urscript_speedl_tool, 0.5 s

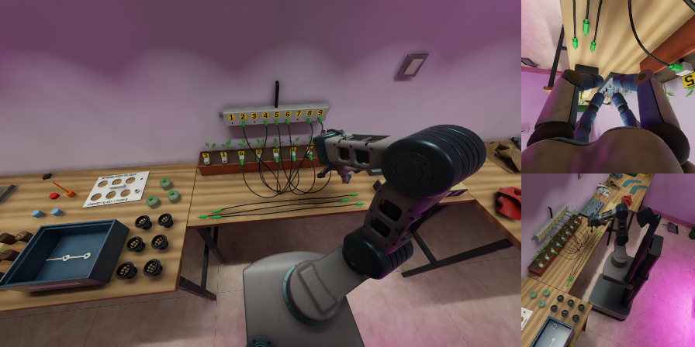R 372 550 480, 57 78 26, 21 -45 87, 29, tips 0 -24 157, 24 0 157, 0 24 158, -23 0 157. Base. Head -8 50. Camera 723, 0 77 64, 100 0 0

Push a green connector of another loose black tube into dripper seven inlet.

speedl(in_tool([-0.076, -0.043, 0.170, 0.25, -0.24, 0.43]), a=5)
rq_move(209)
set_thumb([0.000, 0.000, 0.000])
set_index([0.000, 0.000, 0.000])
set_middle([0.000, 0.000, 0.000])
set_ring([0.000, 0.000, 0.000])
set_base([0.000, 0.000, 0.000])
set_head([0.00, 0.00])
